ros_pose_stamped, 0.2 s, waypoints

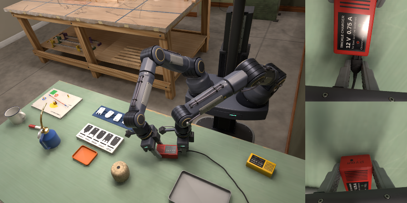R 573 -220 826, -9 36 -93, -97 -25 0, 55. L 535 -113 825, 0 0 -100, -97 -25 0, 19. Camera 1081 78 1667, -64 -37 -67, -39 91 -13
right_pose: {position: {x: 0.5732, y: -0.2195, z: 0.8262}, orientation: {x: -0.777, y: 0.601, z: 0.148, w: 0.117}}
right_gripper: {position: 0.0547}
left_pose: {position: {x: 0.5350, y: -0.1132, z: 0.8249}, orientation: {x: -0.792, y: 0.611, z: 0.002, w: 0.002}}
left_gripper: {position: 0.0188}

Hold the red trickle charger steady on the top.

right_pose: {position: {x: 0.5732, y: -0.2197, z: 0.8251}, orientation: {x: -0.778, y: 0.601, z: 0.145, w: 0.114}}
right_gripper: {position: 0.0447}
left_pose: {position: {x: 0.5358, y: -0.1162, z: 0.8251}, orientation: {x: -0.792, y: 0.611, z: 0.000, w: 0.001}}
left_gripper: {position: 0.0004}
